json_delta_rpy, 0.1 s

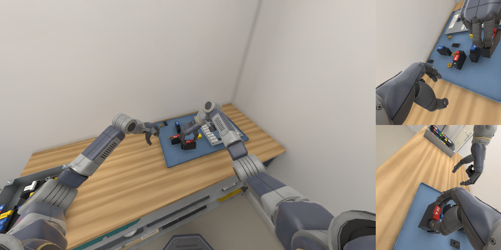R 574 -36 118, 0 0 -100, -12 99 0, 38, tips 15 20 124, 24 73 125, 6 73 125, -10 41 60, -21 39 55. L 589 166 136, -1 0 -100, -93 36 0, 53, tips 15 -13 125, 24 -80 126, 6 -81 126, -10 -41 66, -21 -39 59. Base. Head -3 43. Camera 118 -3 672, 73 -4 -68, -5 -100 0

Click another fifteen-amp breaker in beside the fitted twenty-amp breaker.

{"right": {"position": {"x": 5.8, "y": -11.1, "z": 15.1}, "rotation": {"roll": 0.0, "pitch": -0.1, "yaw": -2.5}, "grip": 0.24, "thumb": {"thumb_x": -0.5, "thumb_y": -6.8, "thumb_z": 2.0}, "index": {"index_x": 0.5, "index_y": 3.5, "index_z": 0.5}, "middle": {"middle_x": 0.4, "middle_y": 3.0, "middle_z": 1.1}, "ring": {"ring_x": 0.1, "ring_y": 0.4, "ring_z": -1.2}, "little": {"little_x": -0.1, "little_y": 0.5, "little_z": -1.3}}, "left": {"position": {"x": 3.8, "y": -20.9, "z": -0.4}, "rotation": {"roll": 0.1, "pitch": -0.2, "yaw": -5.9}}}
